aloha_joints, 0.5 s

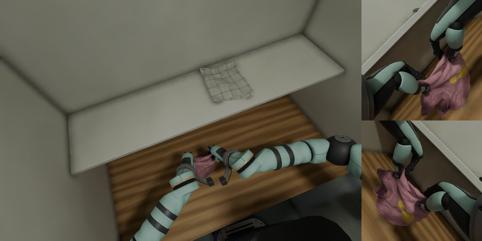R joints 57 11 -70 92 44 -88 101, 432 117 235, 6 13 -99, 96 27 9, 2, tips 12 46 102, 16 61 105, 3 61 105. L joints 23 56 -39 120 49 -72 73, 439 208 242, 9 -12 -99, -98 15 -11, 0, tips 14 -33 105, 18 -45 106, 6 -46 104. Torso joints 451. Base. Camera 182 242 1003, 52 -6 -85, -28 -95 -11
[0.408, 0.969, -0.680, 2.095, 0.852, -1.257, 1.266, 0.00, 0.014, -0.033, 0.105, 0.018, -0.045, 0.106, 0.006, -0.046, 0.104, 0.997, 0.200, -1.223, 1.600, 0.770, -1.544, 1.769, 0.03, 0.012, 0.046, 0.102, 0.016, 0.061, 0.105, 0.003, 0.061, 0.105, 0.451, 0.000, 0.000, 0.000]

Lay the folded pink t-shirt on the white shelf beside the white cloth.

[0.429, 0.978, -0.669, 2.123, 0.879, -1.300, 1.288, 0.00, 0.018, -0.069, 0.084, 0.015, -0.018, 0.092, 0.004, -0.036, 0.099, 1.009, 0.210, -1.197, 1.630, 0.806, -1.585, 1.771, 0.00, 0.017, 0.071, 0.085, 0.017, 0.038, 0.097, 0.004, 0.053, 0.102, 0.451, 0.000, 0.000, 0.000]
